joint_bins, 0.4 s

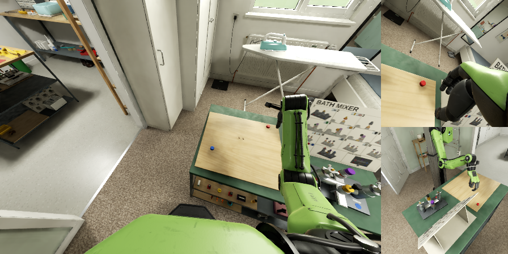R joints 32 28 88 -92 24, 585 -425 153, -10 -14 -98, 81 -59 0, 37, tips 15 20 124, 24 72 125, 6 73 125, -10 40 66. Torso joints 727. Base. Camera 124 7 674, 60 5 -80, 9 -100 0

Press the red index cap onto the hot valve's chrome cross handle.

153 120 36 200 144 79 129 130 128 128 128 128 128 126 128 128 128 129 128 128 128 128
